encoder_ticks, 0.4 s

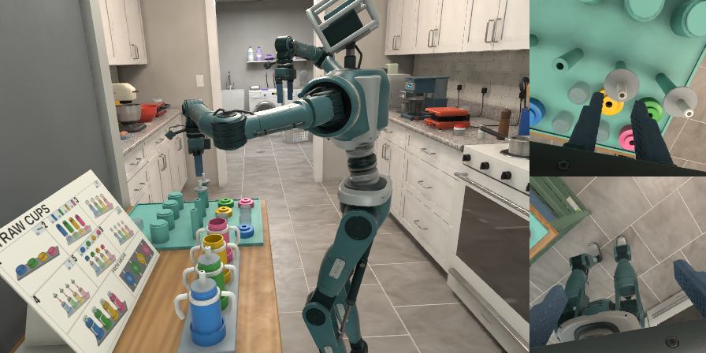R joints 127 46 -91 121 -55 98 -103, 316 -157 371, 0 0 -100, 0 -100 0, 110. L joints 79 55 -77 100 -96 96 72, 471 280 173, 0 1 -100, 48 -88 -1, 30. Torso joints 471. Base. Camera -205 1281 522, 38 -87 -30, -92 -39 -3
3495,2576,1007,3421,1427,3168,872,110,2950,2674,1175,3184,961,3136,2871,30,471,0,0,2048

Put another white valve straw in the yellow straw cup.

3495,2576,1007,3421,1427,3167,872,110,2948,2664,1174,3178,956,3131,2874,30,471,0,0,2048
